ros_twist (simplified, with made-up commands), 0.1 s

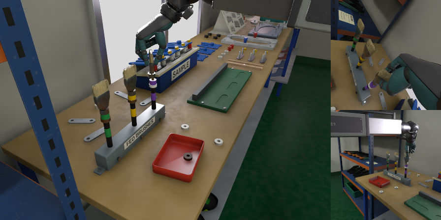R 763 -50 224, 0 1 -100, 82 57 0, 11, tips 15 33 122, 23 59 122, 6 59 123, -8 29 64, -17 31 56. Camera 382 533 480, 42 -74 -53, -87 -49 0

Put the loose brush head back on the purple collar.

twist: {linear: {x: 0.006, y: -0.005, z: -0.017}, angular: {x: 0.00, y: 0.00, z: 0.00}}
gripper: {position: 0.000}
thumb: {thumb_x: 0.000, thumb_y: 0.000, thumb_z: 0.000}
index: {index_x: 0.000, index_y: 0.000, index_z: 0.000}
middle: {middle_x: 0.000, middle_y: 0.000, middle_z: 0.000}
ring: {ring_x: 0.000, ring_y: 0.000, ring_z: 0.000}
little: {little_x: 0.000, little_y: 0.000, little_z: 0.000}
